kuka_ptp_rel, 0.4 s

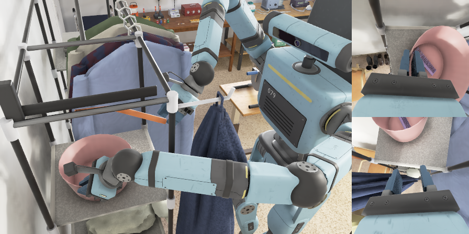R joints 142 0 -128 94 -85 41 79, 628 79 130, 69 19 -69, 27 -96 0, 44. L joints 105 27 -104 54 -70 46 11, 898 243 75, 62 -36 -69, -29 -93 23, 10. Torso joints 565. Camera 837 788 709, -25 -75 -62, -95 30 2

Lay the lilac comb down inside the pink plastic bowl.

R: PTP_REL {A1 3.25, A2 3.88, A3 2.29, A4 10.24, A5 -4.77, A6 2.97, A7 8.41}
L: PTP_REL {A1 0.53, A2 -0.38, A3 -1.82, A4 -0.44, A5 0.97, A6 -0.91, A7 0.54}
L: GRIP(0.0)
